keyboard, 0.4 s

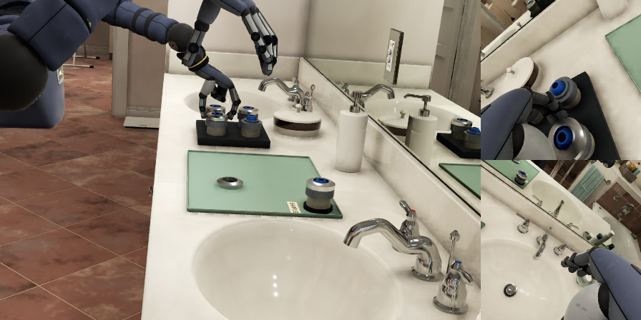R -7 162 1024, 0 100 0, 100 0 -1, 96, tips 15 -12 123, 21 106 124, 4 106 125, -13 107 122, -28 104 102. L -28 420 1770, 0 100 0, -96 0 -30, 54, tips 14 -11 124, 24 -80 125, 6 -80 125, -10 -42 57, -21 -42 52. Base. Camera 497, 2 29 96, 100 -8 0

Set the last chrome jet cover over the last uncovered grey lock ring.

L> d1 r12 s13 z6 thumb 1 1 0 index 0 -3 0 middle 0 -2 0 ring 0 -1 3 little 0 1 3
